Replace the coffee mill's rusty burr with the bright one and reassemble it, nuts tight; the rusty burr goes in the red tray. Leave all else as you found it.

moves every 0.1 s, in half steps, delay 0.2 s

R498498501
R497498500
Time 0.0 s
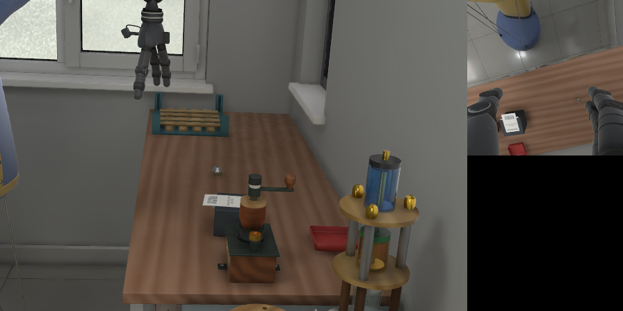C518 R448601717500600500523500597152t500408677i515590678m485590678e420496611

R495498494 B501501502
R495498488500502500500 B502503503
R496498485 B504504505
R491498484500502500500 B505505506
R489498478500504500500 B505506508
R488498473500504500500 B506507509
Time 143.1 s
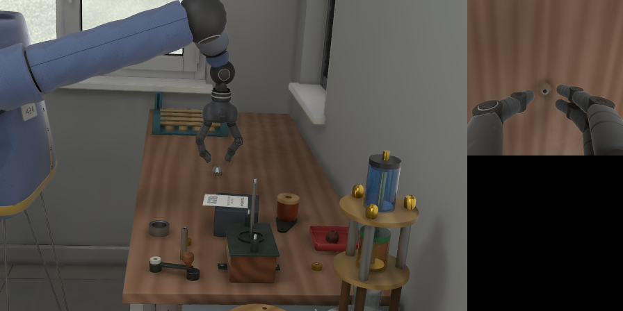C518 R497662760500600499400500495040t500468677i515531678m485531678e484544657

hold
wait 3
R497502500500504500500
R497508500500510500500
R500516500500518500500
R500522500500524500500e507524505
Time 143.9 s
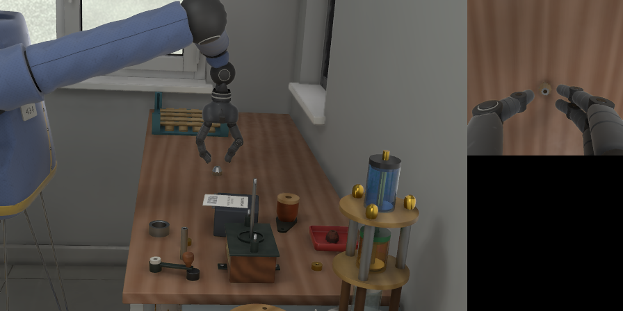C518 R497663760500600499400500498040t500468677i515531678m485531678e484545657

R498526501500526500500e507524505
R498524501500526500500
R500518500500520500500
R500514500499512498500
R497514500
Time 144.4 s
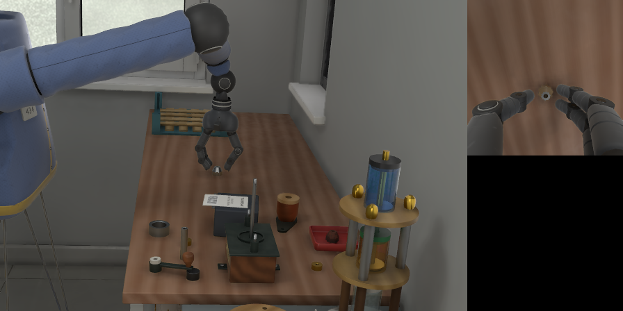C518 R498670760499600499402499521040t500468677i515531678m485531678e486551657

R497516500
R497510500502500499500
hold
hold
R500500500
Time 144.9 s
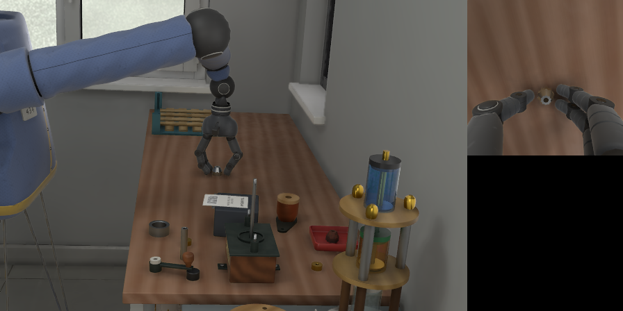C518 R497673760500600500403500523039t500468677i515530678m485530678e486554657

hold
R500502500
hold
R498504501i500500499
hold
hold
Rt500505500i500496500m500495500
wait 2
Rt500505500i500496500m500496500
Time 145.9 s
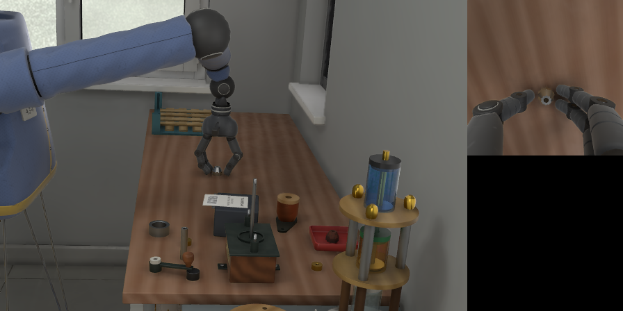C518 R498673760500600500403500523035t500470677i515528678m485529678e486554657

Rt500505500i500496500m500496500
Rt500505500m500496500
Rt500505500i500496501m500496501
Rt500506500i500496501m500496501
Rt500506500i500496500m500495500
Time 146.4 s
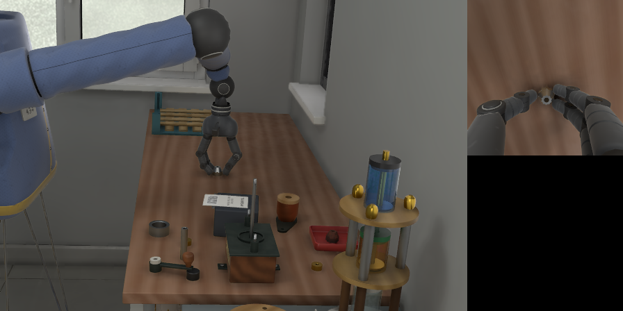C518 R498673760501600500403501523027t500474677i515523678m485524678e486554657

R497504500t500504498m500497499
Rt500511496i500492497m500492497
Rt500518493i500487495m500487495
Rt500520492i500485495m500485495
hold
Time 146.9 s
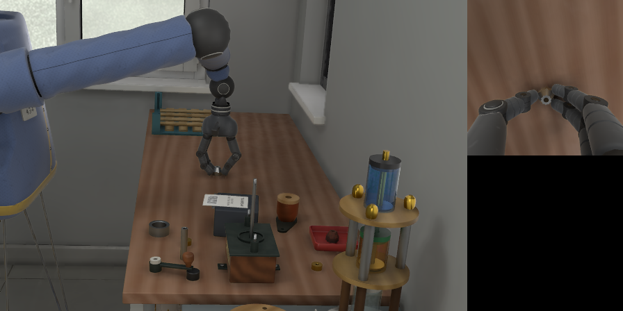C518 R498673760501600500403501523022t500477676i515521678m485522678e486554657

Ri500485495
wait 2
R497492500
R497480497
R501462483500498500500
R504452465500496500500e497464466
